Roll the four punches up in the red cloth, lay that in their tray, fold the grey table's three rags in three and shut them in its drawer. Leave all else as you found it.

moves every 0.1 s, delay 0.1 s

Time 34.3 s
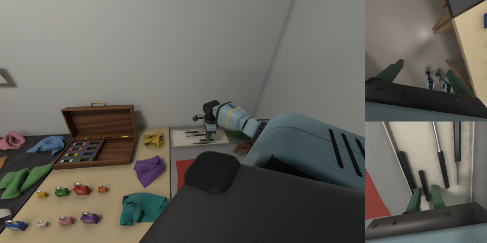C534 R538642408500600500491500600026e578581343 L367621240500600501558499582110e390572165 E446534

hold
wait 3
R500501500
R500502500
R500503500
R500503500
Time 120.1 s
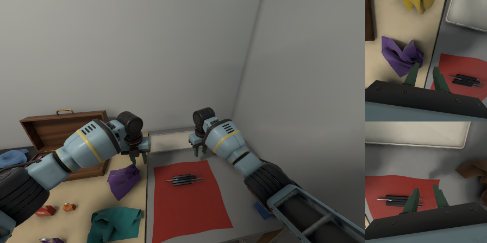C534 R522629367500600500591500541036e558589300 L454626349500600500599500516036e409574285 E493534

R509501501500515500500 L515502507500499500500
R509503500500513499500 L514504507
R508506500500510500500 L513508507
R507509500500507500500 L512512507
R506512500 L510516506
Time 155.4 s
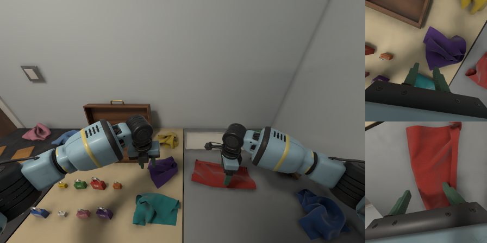C534 R546632340500600500511500599080e607577292 L465622342499600509599500513036e407570287 E493534

R522500492500505500500 B500500524
R522500492500505500500 B500500524
R521500491500505500500 B500500524
R521500491500505500500 B500500524
R520500491500505500500 B500500522
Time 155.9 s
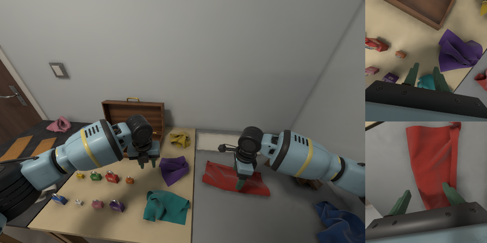C534 R558632335500600500520500598080e617574285 L465622342499600509599500513036e407570287 E493534

R519500491499504500500 B500500521
R517500491499504500500 B500500520
R516500491500504500500 B500500520
R515500492500503500500 B500500518
R514500492500503500500 B500500517
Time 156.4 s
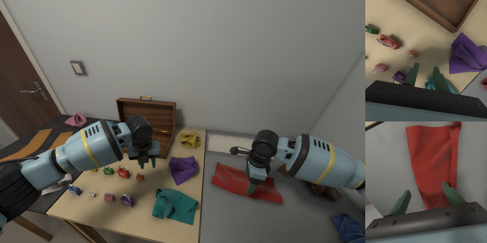C534 R568632330500600500528500596080e625572278 L465622342499600509599500513036e407570287 E493534

R513500493500503500500 B500500515
R512500493500503500500 B500500513
R510500494500502500500 B500500511
R508500495500502500500 B500500510
R506500497500502500500 B500500508
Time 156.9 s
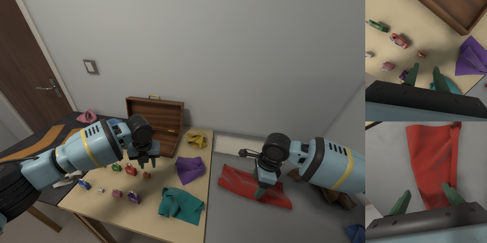C534 R574632327500600500532500595080e630570273 L465622342499600509599500513036e407570286 E493534

R505500498 B500500506
R503500498 B500500504
hold
hold
hold
E490500
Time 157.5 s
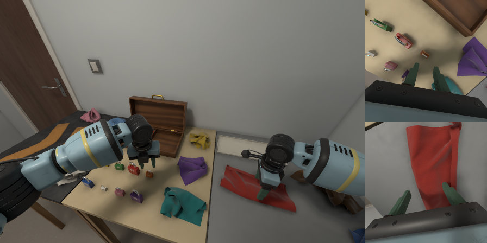C534 R576632325500600500534500594080e631570272 L465622342499600509599500513036e407570286 E493534

E466500
E436500
E416500
E416500
E438500
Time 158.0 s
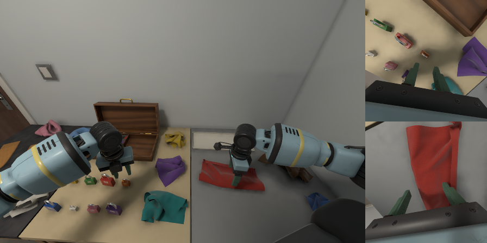C534 R548632342500600500509500600080e615570304 L436622329496600508592500538036e395570260 E478534

hold
hold
hold
hold
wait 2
R500501500500500500504
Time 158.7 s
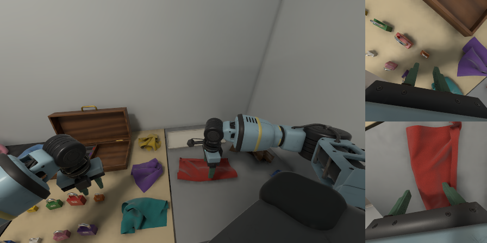C534 R528632348500600500492500600080e601570322 L420622317495600508585500553036e391570242 E469534

R499503500
R498508501500501500500
R496512501
R496515501
R497516501
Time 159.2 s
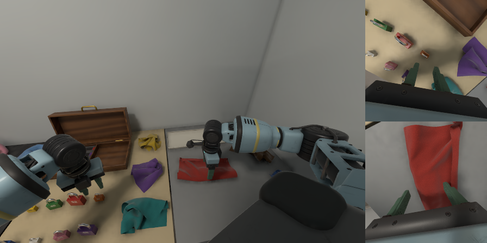C534 R527635348500600500493500600084e600571322 L420622317495600508585500553036e391570242 E469534

R499515501
R500513499
R500509499500501500500
R500505500
R500502501
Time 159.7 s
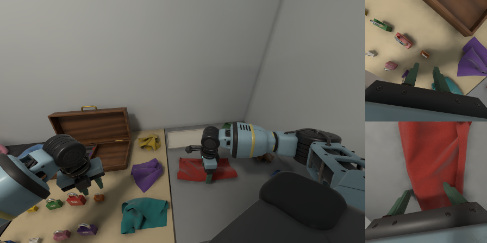C534 R527642348500600500493500600084e598574322 L420622317495600508585500553036e391570242 E469534

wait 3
R500500500
R500501500
R500502500
R500503500
R500503500
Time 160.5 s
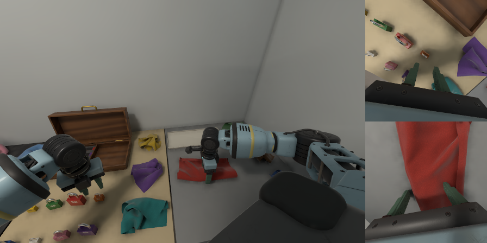C534 R527643349500600500494500600084e598574322 L420622317495600508585500553036e391570242 E469534

hold
R500502500
R500503500
hold
R500502500
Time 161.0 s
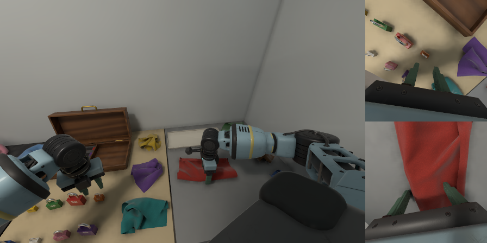C534 R527644349500600500494500600084e598575322 L420622317495600508585500553036e391570242 E469534

R500500500
hold
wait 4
R500500500500500500497
hold
R500500500500500500497
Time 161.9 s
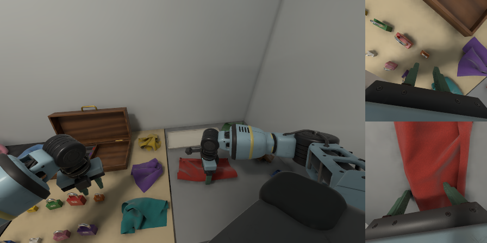C534 R527644349500600500494500600081e598575322 L420622317495600508585500553036e391570242 E469534

hold
R500500500500500500497
hold
R500500500500500500497
hold
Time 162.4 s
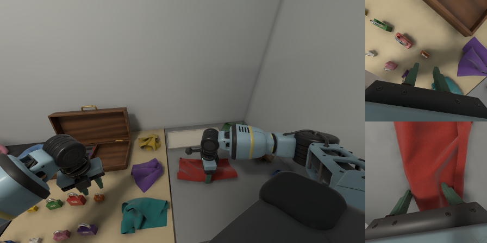C534 R527644349500600500494500600075e598575322 L420622317495600508585500553036e391570242 E469534

R500500499500500500497
hold
R500500500500500500497
hold
R500500500500500500497
